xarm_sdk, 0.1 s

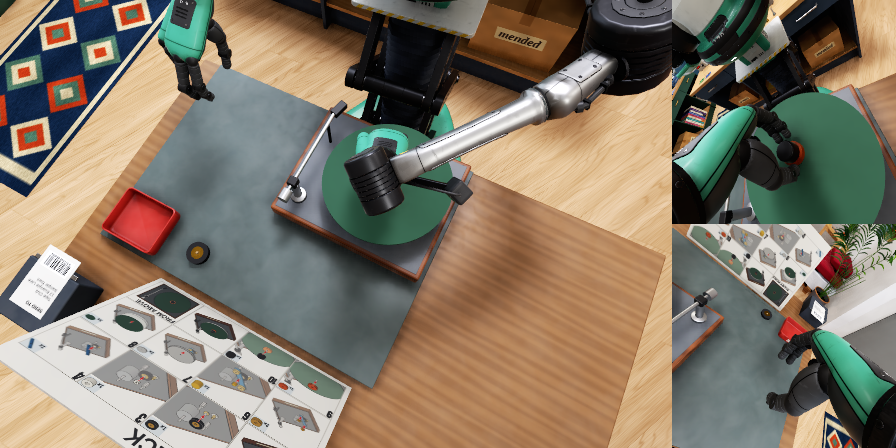R 441 -231 1049, 0 0 -100, 100 -7 0, 52, tips 15 13 125, 24 80 126, 7 80 125, -10 40 66, -21 39 60. L 469 99 977, 2 -2 -100, 98 19 1, 40, tips 15 -19 124, 24 -74 125, 6 -74 126, -9 -39 64, -21 -39 59. Base. Camera 745 163 1588, -25 -18 -95, -40 92 -6
right.set_servo_cartesian([440.9, -230.8, 1049.4, -179.8, 0.2, 85.9])
right.set_gripper_position(459)
right.move_thumb(15.2, 13.2, 124.5)
right.move_index(23.7, 79.9, 125.6)
right.move_middle(6.5, 80.3, 125.3)
right.move_ring(-9.8, 40.0, 66.5)
right.move_little(-21.4, 39.0, 60.1)
left.set_servo_cartesian([469.4, 98.6, 977.3, 179.1, 1.1, 101.2])
left.set_gripper_position(355)
left.move_thumb(15.0, -19.0, 124.2)
left.move_index(24.0, -74.1, 125.2)
left.move_middle(5.9, -74.2, 125.5)
left.move_ring(-9.4, -39.0, 63.6)
left.move_little(-21.1, -39.5, 58.5)
base.move(0.0, 0.0, 0.0)

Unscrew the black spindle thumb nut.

right.set_servo_cartesian([440.7, -230.5, 1049.5, -179.7, 0.2, 85.9])
right.set_gripper_position(460)
right.move_thumb(15.4, 13.1, 124.5)
right.move_index(23.8, 80.1, 125.6)
right.move_middle(6.6, 80.5, 125.4)
right.move_ring(-9.9, 40.3, 66.8)
right.move_little(-21.2, 39.0, 60.2)
left.set_servo_cartesian([468.5, 98.4, 977.0, 178.9, -0.1, 71.9])
left.move_thumb(15.2, -19.1, 124.2)
left.move_index(24.0, -74.0, 125.2)
left.move_ring(-10.0, -39.3, 64.7)
left.move_little(-21.4, -39.3, 59.2)
base.move(0.0, -0.1, 0.0)
